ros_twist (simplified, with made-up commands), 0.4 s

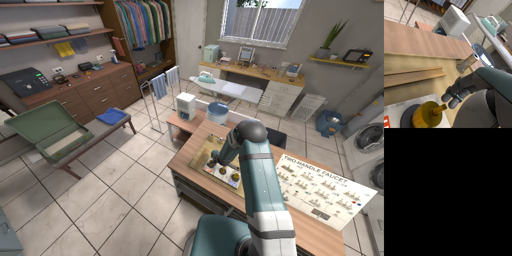R 542 203 79, 0 0 -100, 93 36 0, 49, tips 15 15 124, 24 78 126, 6 78 126. Base. Camera 17 198 941, 66 23 -71, 32 -95 0

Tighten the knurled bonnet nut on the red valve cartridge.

twist: {linear: {x: -0.030, y: 0.077, z: 0.002}, angular: {x: -0.01, y: 0.01, z: 0.16}}
gripper: {position: 0.049}
thumb: {thumb_x: 0.000, thumb_y: 0.000, thumb_z: 0.000}
index: {index_x: 0.000, index_y: 0.000, index_z: 0.000}
middle: {middle_x: 0.000, middle_y: 0.000, middle_z: 0.000}
cmd_vel: {linear: {x: 0.000, y: 0.000}, angular: {z: 0.000}}
